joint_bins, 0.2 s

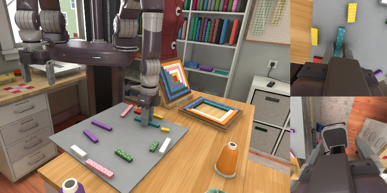R joints -18 6 40 110 0 25 18, 332 -104 861, 0 0 -100, 0 -100 0, 94. L joints 30 42 26 110 0 2 40, 318 340 730, 1 0 -100, 94 -34 0, 30. Torso joints 642. Base. Camera 967 407 1130, -90 -11 -41, -15 99 5

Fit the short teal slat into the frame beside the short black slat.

128 128 128 128 128 128 128 255 128 128 128 128 128 128 128 0 128 128 128 128
